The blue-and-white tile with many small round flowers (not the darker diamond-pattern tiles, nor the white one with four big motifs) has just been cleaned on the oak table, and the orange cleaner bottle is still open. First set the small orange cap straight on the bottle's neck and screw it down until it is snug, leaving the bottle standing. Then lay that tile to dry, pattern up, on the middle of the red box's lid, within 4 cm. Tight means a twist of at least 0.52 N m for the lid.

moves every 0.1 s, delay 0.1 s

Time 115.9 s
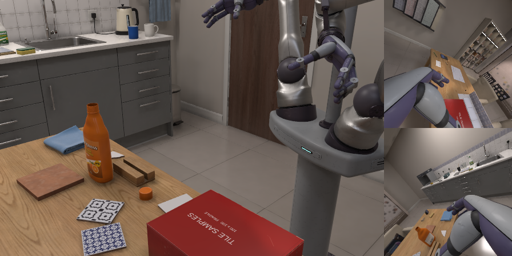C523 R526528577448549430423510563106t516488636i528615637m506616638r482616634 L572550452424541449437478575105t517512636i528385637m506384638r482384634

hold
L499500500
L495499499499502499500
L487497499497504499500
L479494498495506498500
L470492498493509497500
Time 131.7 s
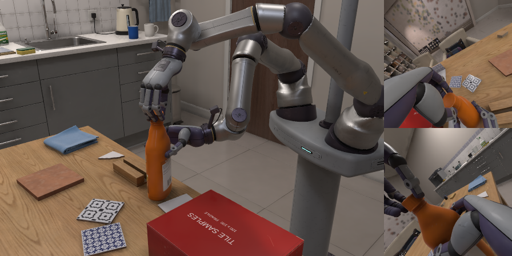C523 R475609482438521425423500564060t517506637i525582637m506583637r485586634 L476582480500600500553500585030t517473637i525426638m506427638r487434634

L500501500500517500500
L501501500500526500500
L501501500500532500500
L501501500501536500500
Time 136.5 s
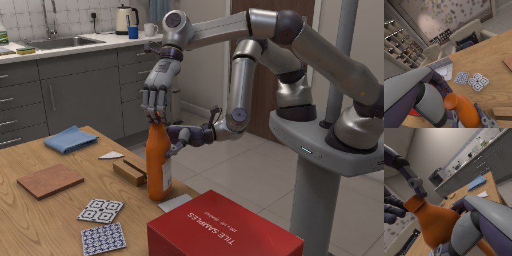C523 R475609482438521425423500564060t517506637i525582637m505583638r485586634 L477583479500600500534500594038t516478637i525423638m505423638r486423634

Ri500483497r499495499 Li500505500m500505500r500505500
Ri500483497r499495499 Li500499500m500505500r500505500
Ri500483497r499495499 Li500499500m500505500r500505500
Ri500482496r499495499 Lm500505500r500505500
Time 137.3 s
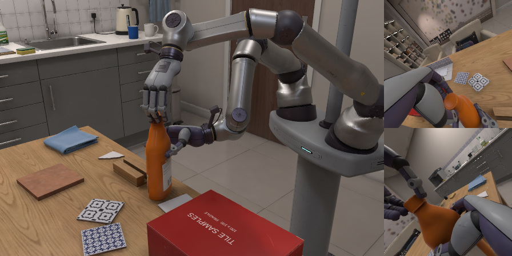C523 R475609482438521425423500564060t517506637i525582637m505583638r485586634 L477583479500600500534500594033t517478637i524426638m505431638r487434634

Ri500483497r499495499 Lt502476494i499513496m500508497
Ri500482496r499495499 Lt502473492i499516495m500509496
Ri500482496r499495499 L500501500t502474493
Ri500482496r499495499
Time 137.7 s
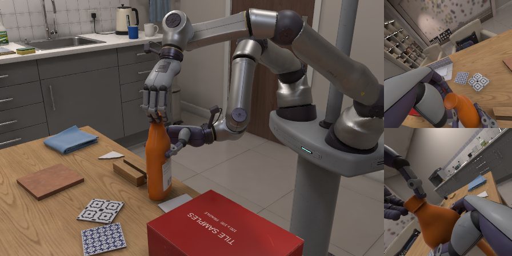C523 R475609482438521425423500564060t517506637i525582638m506583638r485586634 L477583479500600500534500594030t517476637i524427638m506431638r487434634

Ri500483497r499495499 Lt502472492i499517495
Ri500483497r499495500 L499501500500504500500t503468490i498519494m500510496
Ri500483497r499495500 L499501499500512500500t503465488i498521493m500512495
Ri500482496r499495499 L499501499500521500500t504463487i498522492
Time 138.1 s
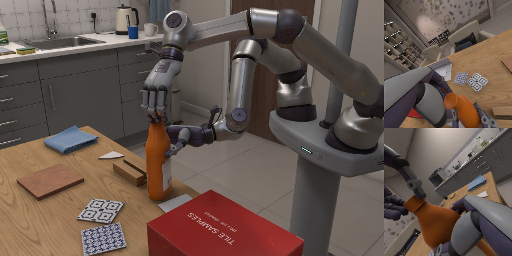C523 R475609482438521425423500564060t517506637i525582638m506583638r485586634 L477583479500600500538500592030t516476637i524427638m505431638r487434634

Ri500482496r499495499 L499501499500529500500
Ri500482496r499495499 L499501499500534500500
Ri500483497r499495499 L499501499500536500500
Ri500483497r499495499 L499501500500535500500
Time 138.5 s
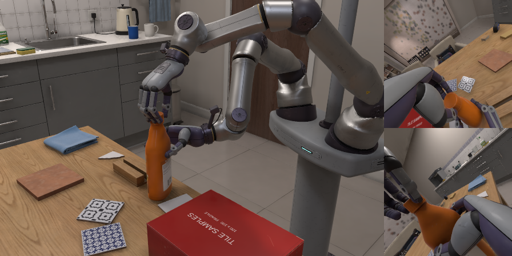C523 R475609482438521425423500564060t517506637i525582637m506583638r485586634 L477583479500600500574500568029t516475636i524427638m505431638r487434634

Ri500483497r499495499 L500501500500535500500
Ri500483496r499495500 L499501501501535501500
Ri500483496r499495500 L500501500501534500500
Ri500483496r499495500 L500501500500534500500
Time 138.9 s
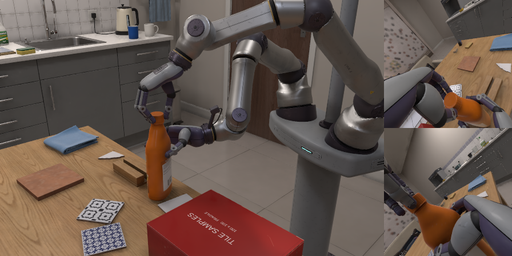C523 R475609482438521425423500564060t517506637i525582637m505583638r485586634 L476583479500600500598500522029t516475636i524427638m506431638r487434634

Ri500483497r499495499 L500501501500534500500
Ri500483497r499495499 L500501501501534500500
Ri500483497r499495499 L500501502501535499500
Rt501541492i500483497r498495499 L500501502501533500500
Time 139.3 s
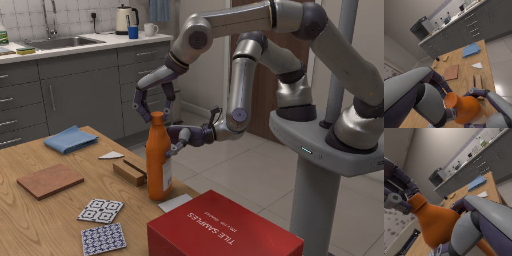C523 R475609482438521425423500564060t517506637i525582637m505583638r485586634 L476583479500600499596500473029t516474636i524426638m505431638r487434634

Ri500483497r498495499 L500501502501527500500
Ri500483497r498495499 L501501501501518500500
Ri500483497r498495500 L501501501500509499500
Ri500483497r498495500
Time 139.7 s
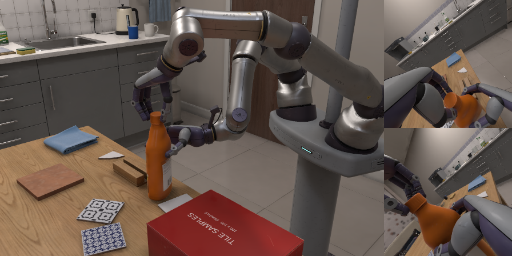C523 R475609482438521425423500564059t517506637i525582638m505583638r485586633 L476583479499600500582501442029t516474636i524426638m506431638r487434634

Ri500483497r498495500 Lt505469490i498521493m500512495
Ri500483497r498495499 Lt505465488i498523492m500513494
Ri500483497r498495499 L501500500t503478494i499514496m500508497
Ri500483497r498495499 Lt500496499i500502499m500501499
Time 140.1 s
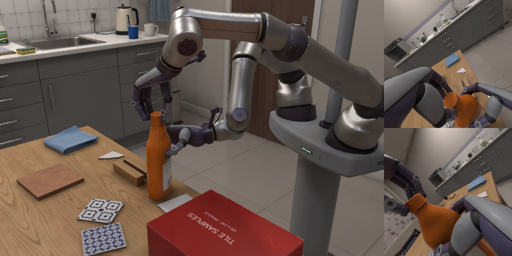C523 R476609482438521425423500564060t516506637i525582638m505583638r485586634 L476583480500600500581500441029t516475636i524426638m505431638r487434634

Ri500484497r498495499 Lt500501500i500499500m500499500r500499500
Ri500483497r498495500 L501499500t500501500i500499500m500499500r500498500
Ri500483497r498495500 L501499500500497500500t500502500i500499500m500499500r500497500
Ri500483497r498495500 L501499499500490500500t500502500i500498500m500498500r500497500
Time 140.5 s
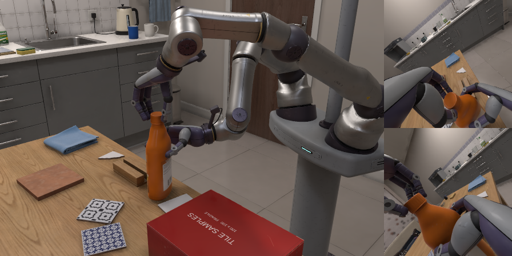C523 R475609482438521425423500564059t517506637i525582638m505583638r485586634 L476583479500600500581500442034t515477636i525424638m505428638r487432634

Ri500483497r498495499 L501499499500481500500t501506500i501493500m500490499r499490500
Ri500483497r498495499 L501499498500470499500t501506500i501489500m500487499r499489500
Ri500483496r498495499 L501499499500463500500m500488499r499489500
Ri500483496r498495499 L501499500499462500500t500501501i500498500m500495500r499491500
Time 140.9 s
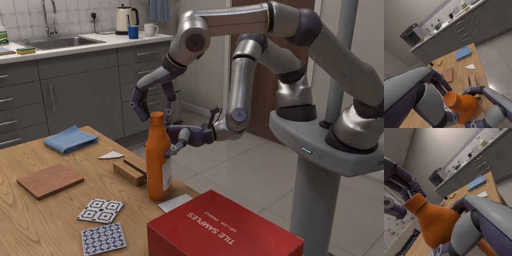C523 R475609482438521425423500564059t517506637i525582638m505583638r485586634 L477583479501600500594499465047t516481636i525417638m505419638r486423634

Ri500483497r498495499 L500499501499465501500i500502500m500500501
Ri500483497r498495500 L499499501500467501500t500499500m500502500
Ri500483497r498495500 L499499501500465501500
Ri500483497r498495500 L499499502499462501500
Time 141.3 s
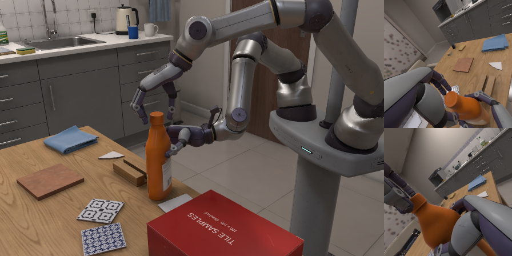C523 R475609482438521425423500564059t517507637i525582638m505583638r485586634 L477583479501600501597499523051t516482637i526415638m506415638r485415634

Ri500483497r498495499 L499499502499461501500
Ri500483497r498495499 L499500501499456500500
Ri500483497r498495499 L499500500499453500500
Ri500483497r498495499 L500500501499461500500
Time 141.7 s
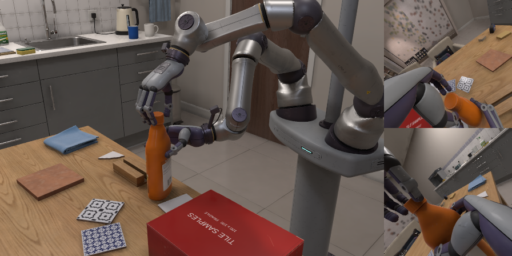C523 R475609482438521425423500564059t517507637i525582638m506583638r485586634 L477583479501600501572499569050t516482637i526415638m505415638r485415634

Ri500483497r498495499 L502499500499474500500
Ri500483497r498495500 L501499500499487500500
Ri500483497r498495500
Ri500483497r498495500 L500501500500499500500
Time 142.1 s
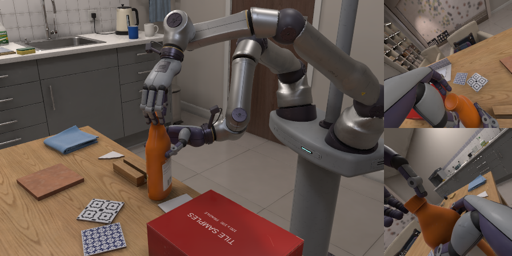C523 R475609482438521425423500564059t517507637i525582638m506583638r485586634 L477582479500600500538500593050t516482637i526415638m506415638r485415634

Ri500483497r498495499 L500500500
Ri500483497r498495499 Lt500498500i500503500m500502500r500503500
Ri500483497m500489498r498495499 Lt500495500i499506500m500505500r500505500
Ri500483497r498495499 L500501500r500505500
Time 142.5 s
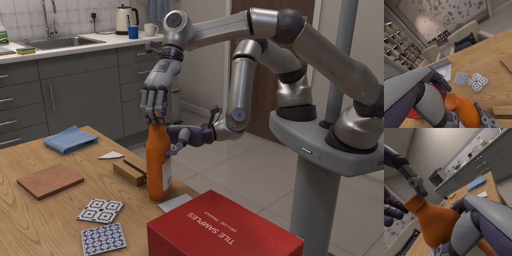C523 R475609482438521425423500564059t517507637i525582638m506583638r485586634 L477583479500600500537500593049t516482637i525416638m506415638r485415634

Ri500483496r498495499 Lt500496500i499506500m500505500r500505500
Ri500483496m500489497r498495500 Lt500501500i499506500m500505500r500505500
Ri500483496r498495500 Lt500502500i499506500m500505500r500505500
Ri500483497r498495500 Li499506500m500505500r500505500
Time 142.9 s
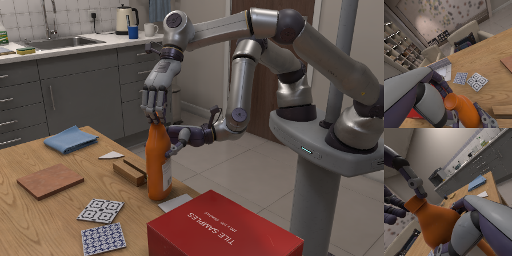C523 R475609482438521425423500564059t517507637i525582638m506583638r485586634 L477583479500600500537500593039t516479637i525425638m505423638r486423634

Ri500483497r498495499 Li499506500m500505500r500505500
Ri500483497r498495499 Li500501499m500505500r500505500
Ri500483497r498495499 Li500500499m500505500r500505500
Ri500483497r498495499 Lm500505500r500505500
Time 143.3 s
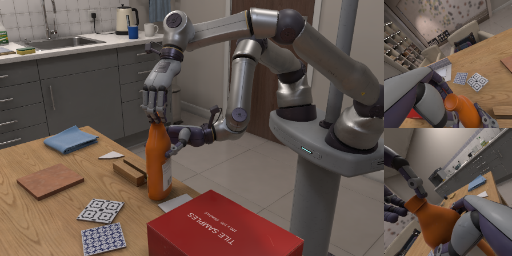C523 R475609482438521425423500564059t517507637i525582638m505583638r485586634 L477583479500600500537500593036t516481637i524428639m506428638r486428634

Ri500483497r498495499 Lm500505500r500505500
Ri500483497r498495500 Lt501494500i500502500m500501500r500503500
Ri500483497r498495500 Lt501483497i499508498m500503498
Ri500483497r498495500 Lt502478495i499511497m500505497
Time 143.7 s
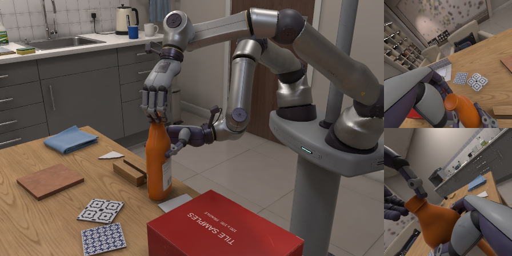C523 R475609482438521425423500564059t517507637i525582638m506583638r485586634 L477583479500600500537500593033t516479637i524427638m506432638r487434634

Ri500483497r498495499 L500500500t502476495i499513496m500507497
Ri500483497r498495499 Lt502474493i499516495m500508496
Ri500483497r498495499
Ri500483497r498495499 L500501499
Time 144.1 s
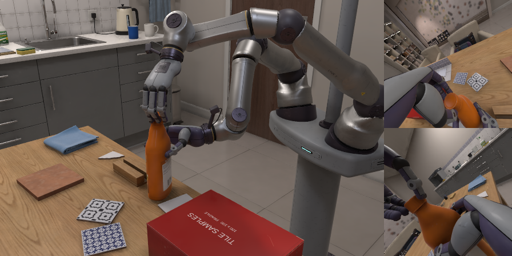C523 R475609482438521425423500564059t517507637i525582638m505583638r485586634 L477583479500600500537500593030t516476637i524428638m506432637r487434634

Ri500483497r498495500 Lm500508497
Ri501483497r498495500 L500501500500501500500t503471492i499518494m500509497
Ri501483497r498495500 L499501500500511500500t503467490i498520493m500510496
Ri501483497r498495499 L499501499500523500500t504464488i498522492m500511495
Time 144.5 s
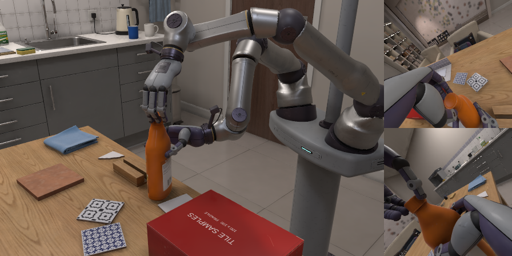C523 R475609482438521425423500564059t517507637i525582638m506583638r485586634 L477583479500600500538500593030t516476637i524428638m506432637r487434634

Ri501483497r498495499 L499501499500528500500
Ri501483497r498495499 L499501499500529500500
Ri501483497r498495499 L499501499500530500500
Ri501483497r498495499 L500501500500528500500
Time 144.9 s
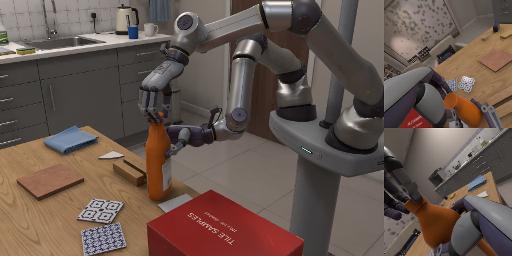C523 R475609482438521425423500564059t517507637i525582638m505583638r485586634 L477583479500600500569500572029t516476636i524428638m505432637r487434634

Ri501483497r497495500 L500501500500519501500
Ri501483497r497496500
Ri501483497r497495500 Lt504467489
Ri501483497r497495499 Lt503474493i499517494m500508497
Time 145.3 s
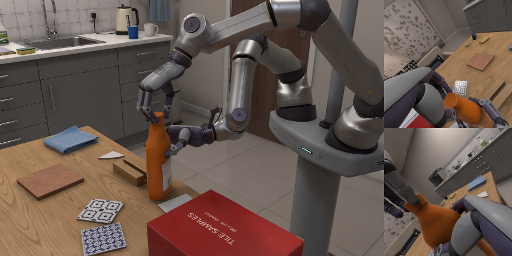C523 R475609482438521425423500564059t517507637i525582638m505583638r485586634 L477583479500600499586501550029t516475636i524427638m506432637r487434634

Ri501483497r497495499 Lt503470491i498520493m500509496
Ri501483497r497495499 L500501500500504500500t504466489i498522492m500510495
Ri501483497r497495500 L500501500500508500500t504464488i498523492m500511495
Ri501483497r497495500 L500501499500512500500t504465488i498523491
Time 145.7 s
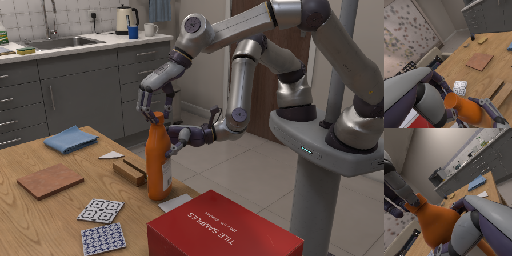C523 R475609482438521425423500564059t517507637i525582638m506583638r485586634 L477583479500600500587501548029t516475636i524427638m506432638r487434634

Ri501483497r497495500 L500501500500515500500
Ri501483497r497495499 L499501500500517500500
Ri501483497r497495499 L499501500500517500500
Ri501483497r497495499 L500501500500517499500
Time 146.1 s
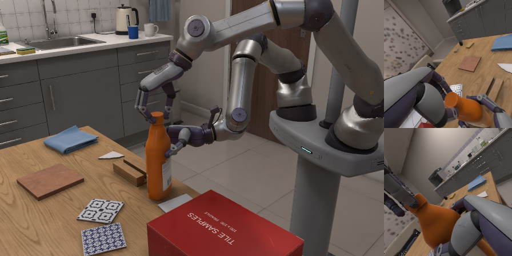C523 R475609482437521425423500564059t517507637i525582638m506583638r485586634 L476583479500600500596501527029t520475636i524427638m506432637r487434634

Ri501483497r497495500 L500501501501517499500t498465488i498525491
Ri501483497r497496500 L500501501501518500500
Ri501483497r497495500 L500501501500518500500
Ri501483497m500488497r497495499 L500501501500518500500t495465488m500508497
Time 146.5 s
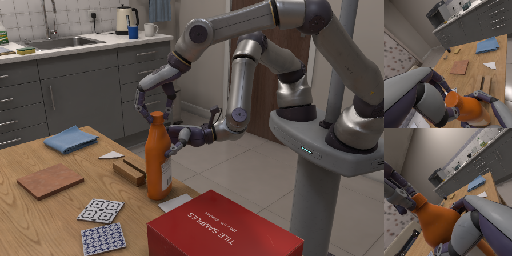C523 R475609482437521425424500564058t517508637i525582638m505583638r485586634 L476583479500600500600500502028t522475636i524426638m505434637r487434634

Ri501483497r497495499 L500501501500518500500
Rt502544490i500477495m500482496r497495499 L500501501500516500500
Ri500477495r497495500 L500501501500512500500t493466488m500506497
Ri500477495r497495500 L500501500500507500500
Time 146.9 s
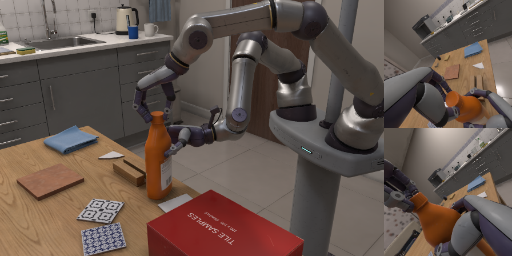C523 R475609483437521426424500565057t517509637i525582638m505583638r485586633 L476583479500600500598500480027t523474636i525426638m506435637r487434634

Ri500478496r497496500
Ri500478495r497495499 L501501501500502499500t491466487
Ri500478495r497495499
Ri500478495r497495499
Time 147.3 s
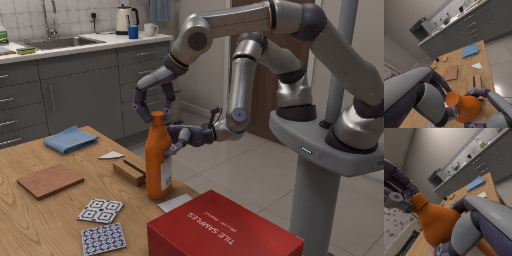C523 R475609483436521426424500565057t517508637i525581638m506582639r485585634 L476583479500600500597500478027t523474636i525426638m505435637r487434634

Ri500478495r497496500 L500501501500503500500t490466488
Ri500478495r497496500 L500501501500508500500
Ri500478495r497496500 L501501501500513500500t489466488
Ri500478495r497495499 L501501502500511499500
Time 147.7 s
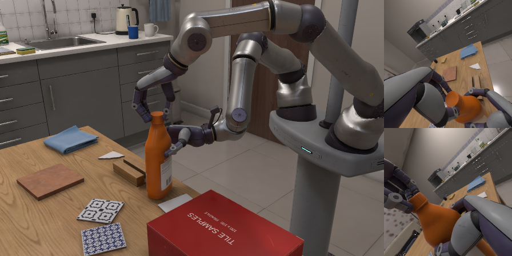C523 R475609483436521426424500565057t517508637i525581638m505582639r485585634 L476583479499600500597501474027t522474636i525426638m505435637r487434634

Ri500478495r497495499 L501501502500506499500
Ri500478495r497495499 Lt489467487i498526490m500504498
Ri500478495r497496500
Ri500478495r497496500 Lt493473492i499521493m500503499
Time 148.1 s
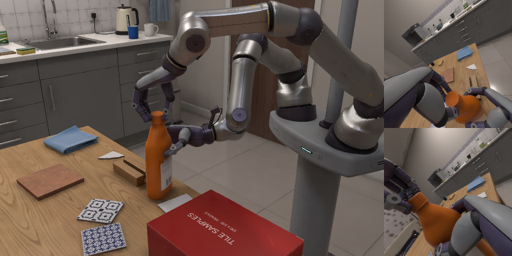C523 R475609483436521426424500565057t517508637i525581638m506582639r485585633 L476583479500600500594500466027t521474636i525426638m505435636r487434634

Rt501544490i500478495r497496500 Lt496490498i500508498m500502500
Ri500478495r497496500 L501500501t500501500i500499500m500499500
Ri500478495r497496500 L501499501t500501500i500499500r500498500
Ri500478495r497495499 L500497501500502500500t500501500i500499500m500498500r500497500
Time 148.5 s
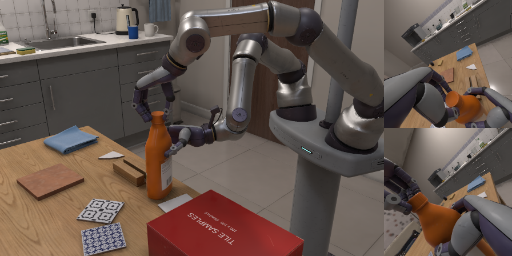C523 R475609483437521425424500565057t517508637i525581638m505582639r485586634 L476583479500600500594500466030t522476637i525424638m505435637r487434634

Ri500478495r497495499 L500489501t500502500i500498500m500497500r500497500
Ri500478495r497495499 L500478500t499504500i500496500m500493500r499494500
Ri500478495m500483495r497496500 L500471496500497500500t497508500i501491500m500484500r499486500
Ri500478495r497496500 L500471490500492500500t496512500i501487500m500479500r498480500
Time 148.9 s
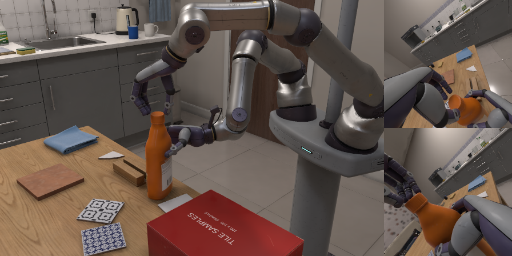C523 R475609482438521425423500564057t516508637i525581638m505582639r485585634 L476579479500600500593500464036t521478637i525421638m505430637r487430634

Ri500478495r497496500 L499482485500488500500t497514500i502484500m500481501r499484500
Ri500478495r497495499 L498495480500484500500t498515500i502483499m500482500r498481500
R500492501i500478495r497495499 L498503477500482500500t499516500i502483499m500483500r498481500
R500481501500499500500i500478495r497495499 L498505478500482500500t499514500i501485500m500484500r498481500
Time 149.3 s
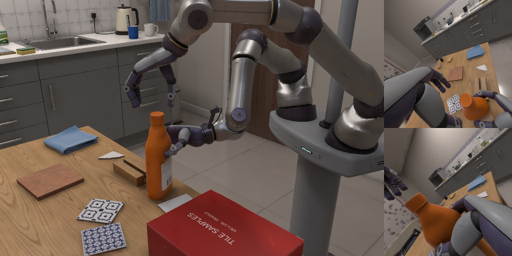C523 R475609482438521425423500564057t516508637i525581638m506582639r485585634 L476571473500600500598500481072t518494637i527403638m506406638r485408634

R495469502499498501500i500479495r497496500 L498509479499482500500i501492500
R489464504499495501500t506545490i500480495r497495500 L498512479499482500500i500498500m500495500
R479473510500490500500t507545490i500480495r497495499 L498519479500482500500
R470483515500486500500i500480495r497494499 L498527479500483500500
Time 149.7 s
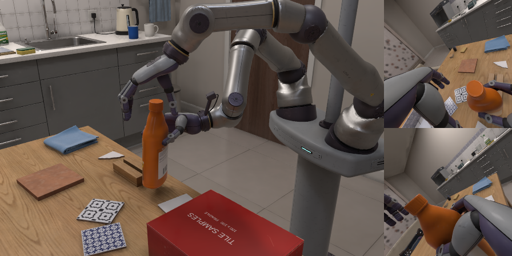C523 R472598483442521421419500559057t513508636i525580638m506582639r485587634 L475575463500600500599500512101t516508637i528390638m506391638r483390634

R465492517500484500500t507545490i500479495r497495499 L498535482499484500500
R464495518500482500500i500479495r497495500 L499540485499486500500
R464497518500482500500t507545490i500479495r496495500 L499542489500490500500
R463498518500483500500t507545490i500479495r496495499 L499542492500492500500
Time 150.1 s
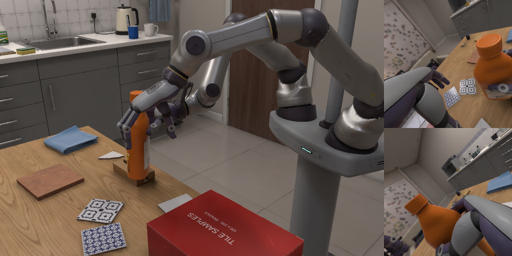C523 R460595489461521411409500540057t514508637i525580638m506582639r485586634 L474589456500600500595500532101t516508637i528390638m505390638r483389634

R462497518499483500500i500479495r496495499 L500543492499493500500
R463497518499483500500t507545490i500479495r496495499 L500544493499493500500
R466498517500485501500i500479495r496496500 L499542493500493501500
R467497516500486501500t507545490i500479495r496496500 L499543493500493501500
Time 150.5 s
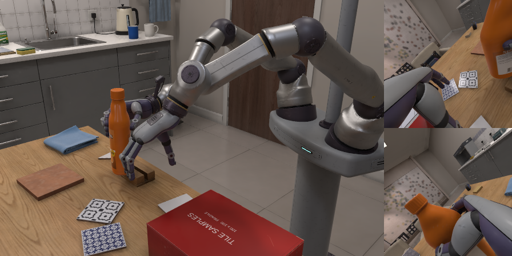C523 R444595496488521403401500512057t515508637i525580638m505582639r485586634 L474609452501600500590500543101t516508637i528390638m506390638r483389634

R470498514500486500500t507545490i500479495r496496500 L500540493500493501500
R471498513499488500500i500479495m500483494r496495499 L499537494500494500500
R474501512499489500500i500479495r496495499 L499531495500495500500
R476503511499490500500t507545490i500479495r496496499 L500528495500496500500
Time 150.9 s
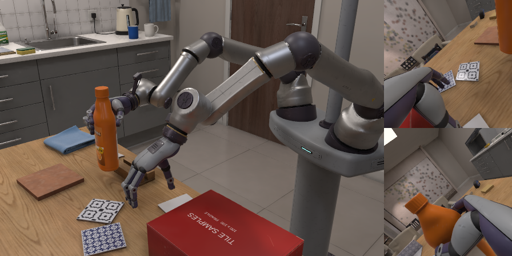C523 R434595500506521402400500494057t516508637i525580638m506582639r485586634 L474625450500600500586500550101t516508637i528390638m505390638r483389634

R482511509499492500500i500479495r496496500 L500522496500497501500
R486518506499494500500i500479495r496496500 L500517497500497501500
R492521503i500479495r496496500 L500510499
R497520502i500479495r496496500
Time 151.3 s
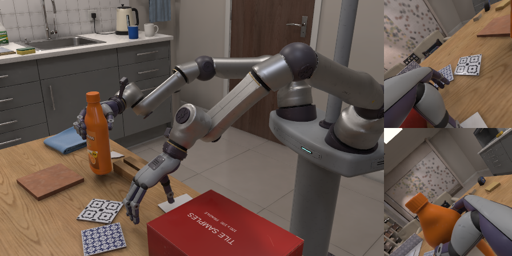C523 R426600504519522404402500481057t516508637i525580638m505582639r485585634 L474635448500600500584500555101t516508637i528390638m505390638r483389634

R500514500i500479495r496496499 L500499500500500500500
R500512500i500479495r496496499
R500504500i500479495r496496499
Ri500479495r496496500 L500500500
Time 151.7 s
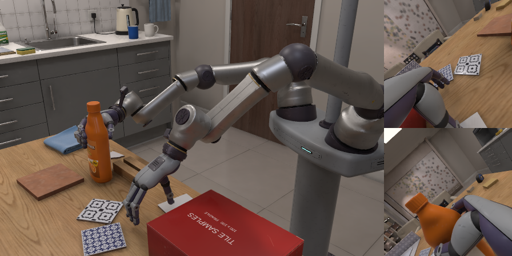C523 R425608504519521404402500480057t517508637i525580638m506582639r485585634 L474636448500600500583500555101t516508637i528390638m506390638r483389634

Ri500479495r496497500
Ri500479495r496497500
Ri500479495r496496500
Ri500479495r496496500 Lt516491502i501493498m500497500
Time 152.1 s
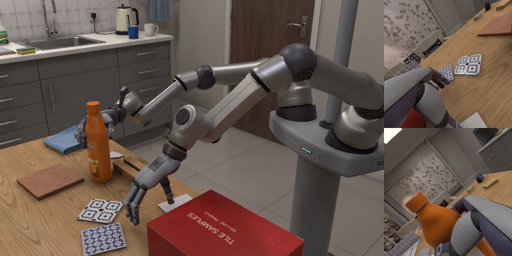C523 R425608504519521404402500480057t517508637i525580638m506582639r485585634 L474636448500600500583500555101t516508637i528390638m505390638r483389634

Ri500479495r496496500 Lt548463496i502479492m500486499r499492498
Ri500479495r496496499 Lt563431478i504461477m500459489r498477493
R500500501i500479495r496496499 Lt544410457i504462473m500448477r496463484
Ri500479495r496496499 Lt498411448i503476480m500462480r497466481
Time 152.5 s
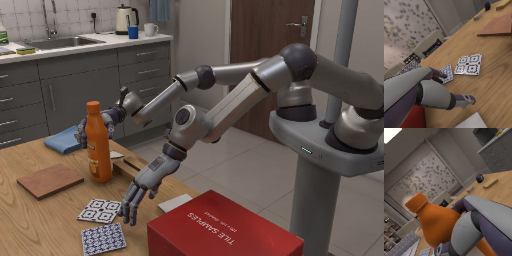C523 R425608504519521404402499480057t517508637i525580638m506582639r485585634 L474636448500600500583500555082t576459626i531360624m505362633r481374630

Ri500479495r496496500 Lt477443465m500480484
Ri500479495r496497500 Lt479476487i501495494m500492492r499490490
Ri500479495r496496500 Lt489494498r499492491
R500501500t504537494i500483496m500486496r498497500 L500501500t496498499
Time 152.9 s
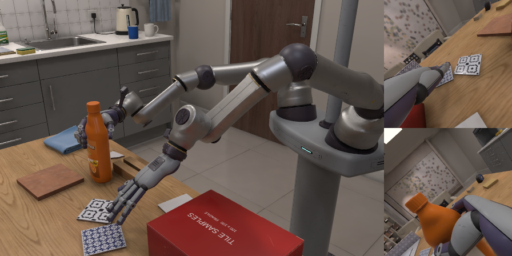C523 R425608504519521404402499480057t517508637i525580638m505582639r485585634 L474636448500600500583500555034t564388583i533343608m505331612r478345612

Rt501514500i500493499m500495499r499499500 L498505499m500499499
Rt500499500i500501500m500501500r500501500 L496511498
Rt500499500i500501500m500501500 L495515498
R500500501t500499500i500502500m500502500r500502500 L495515498
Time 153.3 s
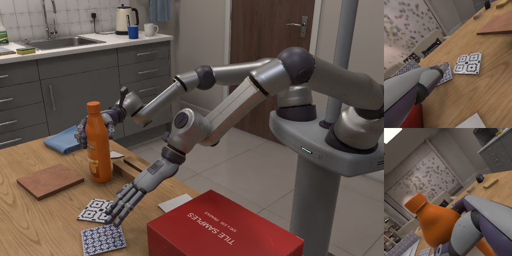C523 R425608504519521404402499480061t517505637i525582639m505583639r485586634 L473639448500600500583500555034t561386582i533342606m506330611r478340606

Rt500499500i500502500m500502500r500503500 L495515499
R499500502t500497500i501506500m500506500r500505500 L496515499
R498500510t500496500i501514499m500513499r499510500 L498514499
R496501521t500493500i502517499m500516499r499514500 L499510499
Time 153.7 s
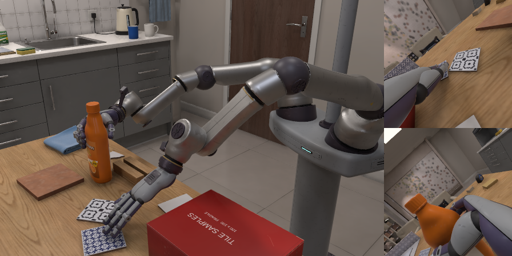C523 R425609505519521404402500480068t517503637i526587639m505588639r485590634 L471646448500600500583500555034t561386582i533342606m505330611r478340606

R495501533t500490500i502517500m500516499r499516500 L500506500
R495500541t500490500i501513500m500513500r499514499
R501497540501502500500t500496500m500508500r499507499 Lm500501501
R508496537502504499500t500501500
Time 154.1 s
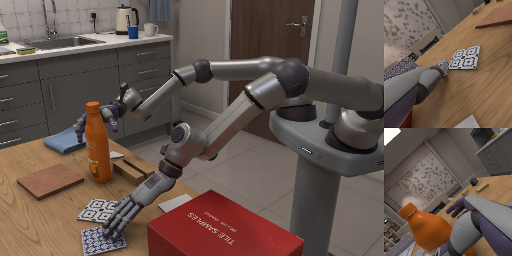C523 R423609520518521404402500481099t517491637i528607638m506607638r483608634 L471647447500600500583500555034t561386582i533342606m505329610r478340606

R515493531503506499500
R518494523503506499500 Lm500501500
R514496512503503500500
Lm500501501
